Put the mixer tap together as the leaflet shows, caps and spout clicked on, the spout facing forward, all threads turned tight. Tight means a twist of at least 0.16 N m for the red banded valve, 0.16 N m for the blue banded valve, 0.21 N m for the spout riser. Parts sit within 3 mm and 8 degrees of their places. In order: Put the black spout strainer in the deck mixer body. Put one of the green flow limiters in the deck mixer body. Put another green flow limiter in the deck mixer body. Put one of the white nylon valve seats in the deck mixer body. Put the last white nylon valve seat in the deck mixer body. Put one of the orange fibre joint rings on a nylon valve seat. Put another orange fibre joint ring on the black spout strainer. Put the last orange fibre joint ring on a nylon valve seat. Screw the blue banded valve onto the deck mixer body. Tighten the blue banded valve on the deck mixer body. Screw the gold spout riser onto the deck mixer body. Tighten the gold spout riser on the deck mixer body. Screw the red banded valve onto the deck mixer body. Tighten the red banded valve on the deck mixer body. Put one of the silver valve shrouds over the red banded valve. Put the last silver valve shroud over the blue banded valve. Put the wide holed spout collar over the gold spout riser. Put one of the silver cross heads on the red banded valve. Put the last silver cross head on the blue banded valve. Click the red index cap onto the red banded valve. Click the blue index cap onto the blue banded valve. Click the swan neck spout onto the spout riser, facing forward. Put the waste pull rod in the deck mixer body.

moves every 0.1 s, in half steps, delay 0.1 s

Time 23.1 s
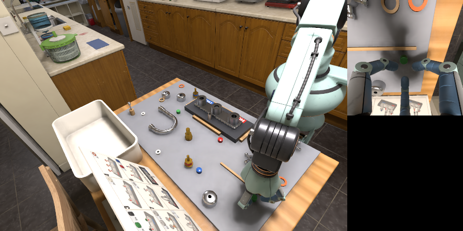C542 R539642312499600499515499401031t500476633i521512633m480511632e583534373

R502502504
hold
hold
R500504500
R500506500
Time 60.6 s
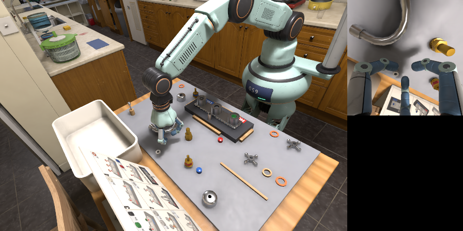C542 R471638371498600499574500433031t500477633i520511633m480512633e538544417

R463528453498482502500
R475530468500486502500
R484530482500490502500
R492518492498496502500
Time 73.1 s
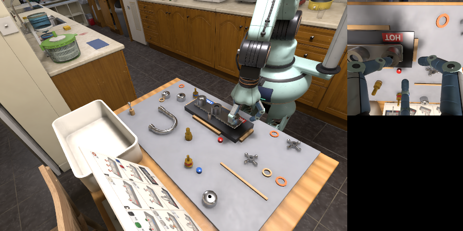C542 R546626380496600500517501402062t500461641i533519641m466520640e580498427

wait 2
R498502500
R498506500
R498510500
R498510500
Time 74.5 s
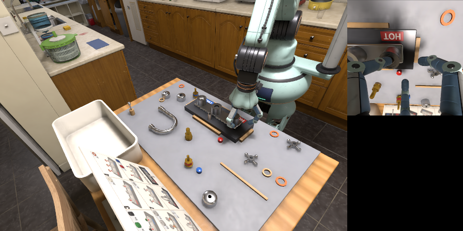C542 R544630380496600501517501402062t500461641i533519641m466520640e578500425

R496502498
R496502498
R496504498
R496504498
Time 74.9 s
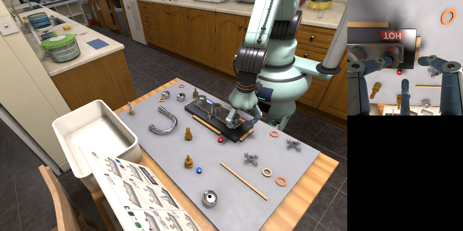C542 R544630379496600501517501401062t500461641i533519641m466520640e577500425

hold
R498502500
R500504500
hold
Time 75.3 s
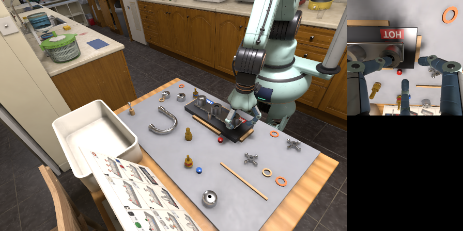C542 R543630379496600501517501402062t500461641i533519641m466520640e577501424

R500502500
R500502500
hold
hold
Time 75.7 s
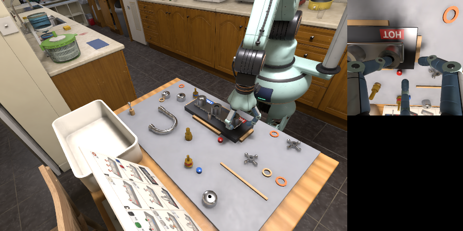C542 R543631379496600501517501402062t500461641i533519641m466520640e577501424

R502486500t500502498i496498494m505497494
R502472498t500505494
R506462488i496498494m504497494
R512460474i496498496m504498496
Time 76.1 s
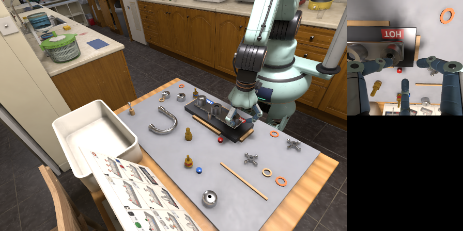C542 R544626378496600500517501402052t500465636i529517635m471517634e579499426

R515468468t500502498m503498498
R513480470
R506490482t500503498i499499500
Rt500503499
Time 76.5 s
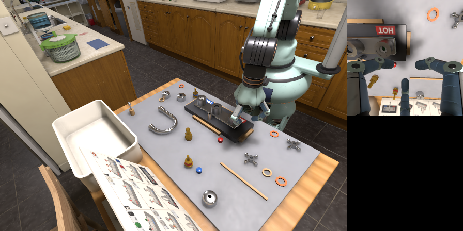C542 R546621372496600501517501402046t500468633i526516633m474515632e581498426

Rt500501501i497498499m503498499
Rt500501500i500499500m499500500
R502500496i498499499m502499499
R510502480500502500500i501501501m499501501
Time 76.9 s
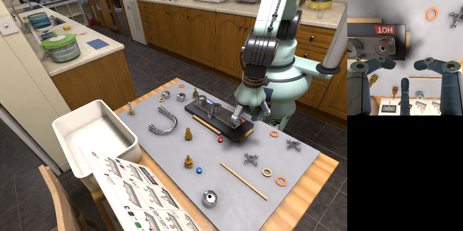C542 R546621372496600501517501402043t500469633i525514632m475514632e581498426

R519508464500504500500i501501500
R525520448500506498500
R529530434500506498500i501500500
R533536425498508498500
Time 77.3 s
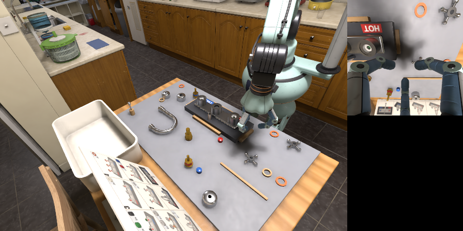C542 R552625361497600501513502401044t500470633i526515632m475515633e581503418

R537542421498508498500
R539546419498508498500
R539546419498508498500
R537544425498508498500
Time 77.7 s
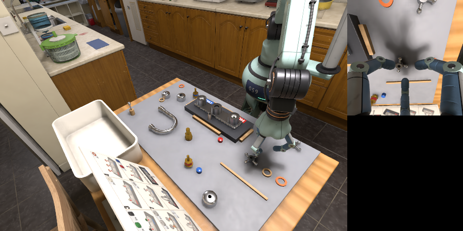C542 R561635341498600501506501400044t500470633i526515632m475515633e582514404

R533542431498508498500
R527538440498506498500
R523532450498506498500
R517528464
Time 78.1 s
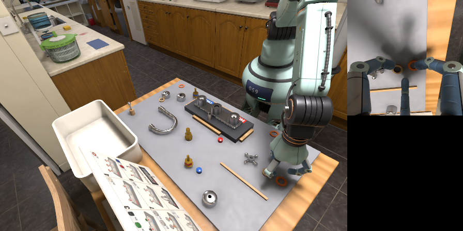C542 R566643328500600501501501400044t500470633i526515632m475515633e584526394

R510524476498502500500
R506514486
R502504496
hold
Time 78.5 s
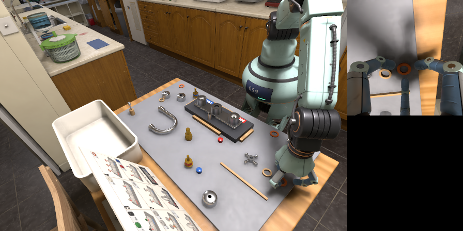C542 R568646326500600501500501400044t500470633i526515632m475515633e585529391

hold
R498500500500502500500
R496502500500512500500
R494504500500524500500
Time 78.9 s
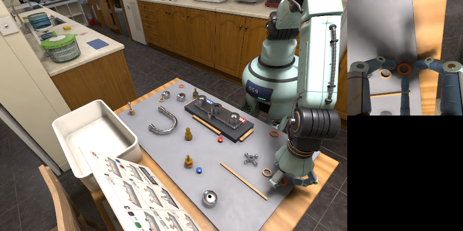C542 R567646326500600500494500400044t500470633i526515632m475515633e585529391

R492504498500528500500
R492506498498526500500
R494508498498516500500
R498508500
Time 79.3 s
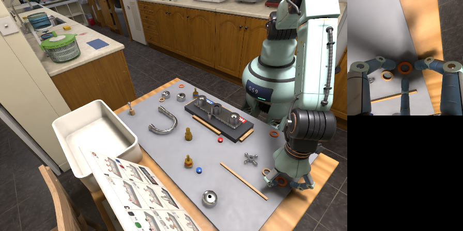C542 R566648325500600500479500402044t500470633i526515632m475515633e584531391

R500506500
R500506500
R500506500
R500504500
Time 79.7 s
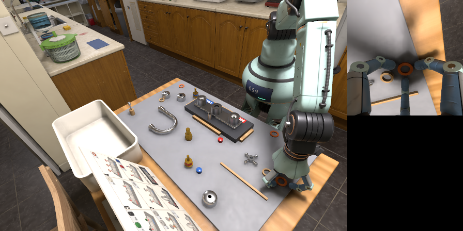C542 R565649325500600500479500402044t500470633i526515632m475515633e584531391

R500504500
R502506500
R500500500
Rm499500500
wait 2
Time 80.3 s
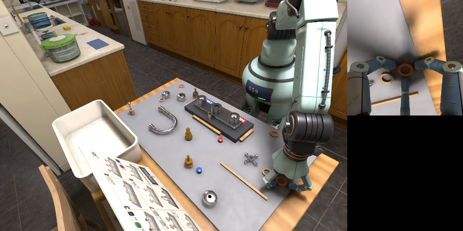C542 R565649325500600500479500402044t500470633i526515632m474515633e584531390

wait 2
Rt500505500i497499500m503498500
Rt500506500i496498500m505498500
R502502500t500506500i496498500
Rt500504500i496498500m505498500
Rt500503500i496498500m504497500
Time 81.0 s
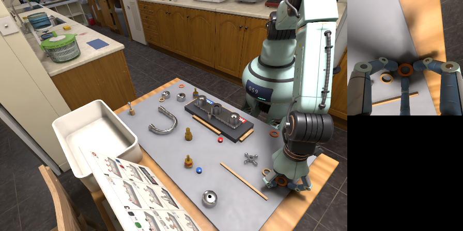C542 R566649326500600500479500402034t500476633i522513632m478513633e584531390

Ri496498500m504497500
Rt500503500i496497500m504497500
Rt500499500i500499500m501500500
Rt500501499i497498498m503499498
Rt500502498i495498497m505498497
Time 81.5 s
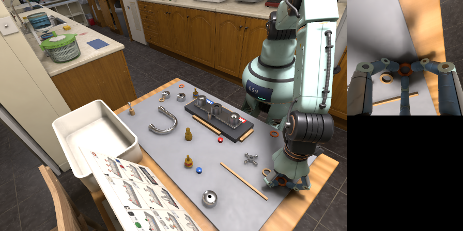C542 R566649325500600500479500402027t500478632i519511632m482511632e584531390

hold
R500502500i496498498m504498498
hold
hold
R498490502
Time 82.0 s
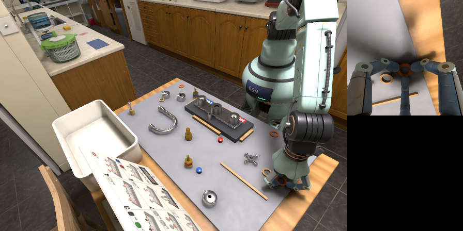C542 R566649325500600500479499402027t500478632i519511632m482511632e584531390

R498476506
R492464520500496500500
R485460538500492500500i496498498m504497498
R477464556500488500500
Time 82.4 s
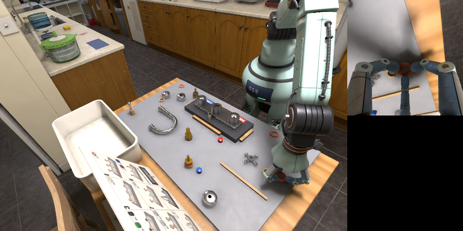C542 R564642330500600499482499402027t500478632i518511632m482510632e583525395

R471466572502486500500
R469468583502486500500
R466472589502486500500
R464476593502484500500
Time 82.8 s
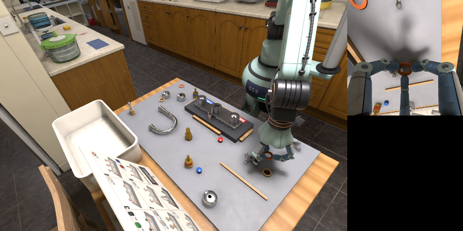C542 R557636348500600499493499400027t500478632i518511632m482510632e581513406

R462476593502484500500
R462478593502484500500
R464478591502484500500
R466480587502484500500
